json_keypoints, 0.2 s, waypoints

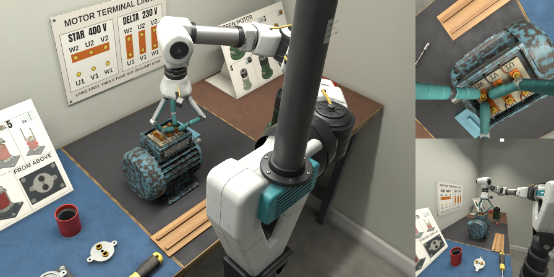R 443 -128 188, 0 0 -100, 88 47 0, 14, tips 0 -14 168, 12 6 167, -12 7 168. Base. Camera -266 443 947, 54 -54 -65, -67 -74 5
{"arm": {"points": [443.0, -128.6, 307.8, 427.8, -136.5, 187.8, 457.9, -120.4, 187.8], "thumb": [0.0, -13.5, 167.7], "index": [11.7, 6.3, 167.0], "middle": [-11.7, 6.9, 167.9]}, "base": [0.0, 0.0, 0.000]}

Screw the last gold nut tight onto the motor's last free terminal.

{"arm": {"points": [443.3, -128.6, 307.6, 434.8, -137.6, 187.6, 451.1, -119.4, 187.6], "thumb": [0.0, -8.3, 167.7], "index": [7.7, 4.3, 168.0], "middle": [-6.8, 4.0, 167.8]}, "base": [0.0, -0.1, 0.000]}
